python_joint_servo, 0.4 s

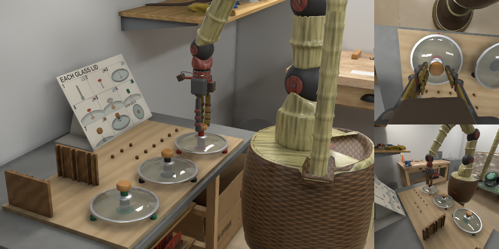R joints 32 3 42 105 -1 30 151, 410 -238 111, 0 -1 -100, 5 100 -1, 49. Torso joints 262. Base. Camera -52 1391 772, 28 -89 -37, -95 -30 1
arm.servo_j([0.557, 0.049, 0.736, 1.825, -0.011, 0.525, 2.642])
arm.gripper.move(0.049)
torso.move(0.262)
base.move(0.000, 0.000, 0.000)

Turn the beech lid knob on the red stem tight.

arm.servo_j([0.559, 0.054, 0.732, 1.825, -0.006, 0.525, 1.773])
